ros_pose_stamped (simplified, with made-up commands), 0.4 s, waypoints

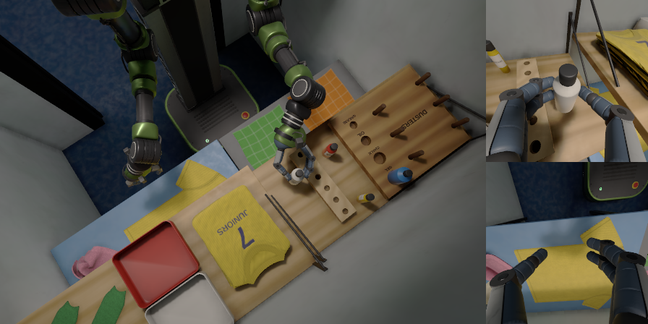R 320 -420 202, 0 0 -100, 0 100 0, 60, tips 0 -39 145, 12 38 146, -12 38 146. L 632 -21 425, 82 -31 -48, -35 -94 0, 32, tips 0 24 145, 12 -25 147, -12 -25 146. Base. Camera 664 -231 1376, -16 10 -98, 57 82 0
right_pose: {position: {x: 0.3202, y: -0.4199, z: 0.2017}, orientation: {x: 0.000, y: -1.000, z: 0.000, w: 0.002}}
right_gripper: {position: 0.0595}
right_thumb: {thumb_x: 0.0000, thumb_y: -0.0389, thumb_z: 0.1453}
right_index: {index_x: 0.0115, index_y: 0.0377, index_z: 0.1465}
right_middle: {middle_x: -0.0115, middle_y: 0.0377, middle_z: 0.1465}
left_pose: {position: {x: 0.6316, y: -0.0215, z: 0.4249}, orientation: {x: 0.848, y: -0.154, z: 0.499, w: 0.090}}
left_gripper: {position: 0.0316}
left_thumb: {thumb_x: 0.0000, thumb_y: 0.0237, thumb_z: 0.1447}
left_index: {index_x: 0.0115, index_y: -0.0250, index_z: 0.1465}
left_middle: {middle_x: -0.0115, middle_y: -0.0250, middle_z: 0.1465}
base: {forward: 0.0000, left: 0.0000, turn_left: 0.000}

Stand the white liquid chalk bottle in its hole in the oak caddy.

right_pose: {position: {x: 0.3197, y: -0.4194, z: 0.2012}, orientation: {x: -0.006, y: -1.000, z: 0.001, w: 0.000}}
right_gripper: {position: 0.0599}
right_thumb: {thumb_x: 0.0000, thumb_y: -0.0391, thumb_z: 0.1454}
right_index: {index_x: 0.0115, index_y: 0.0375, index_z: 0.1466}
right_middle: {middle_x: -0.0115, middle_y: 0.0375, middle_z: 0.1466}
left_pose: {position: {x: 0.6519, y: 0.0253, z: 0.4749}, orientation: {x: 0.856, y: -0.095, z: 0.505, w: 0.056}}
left_gripper: {position: 0.0177}
left_thumb: {thumb_x: 0.0000, thumb_y: 0.0097, thumb_z: 0.1401}
left_index: {index_x: 0.0115, index_y: -0.0133, index_z: 0.1435}
left_middle: {middle_x: -0.0115, middle_y: -0.0125, middle_z: 0.1433}
base: {forward: 0.0005, left: 0.0000, turn_left: 0.000}
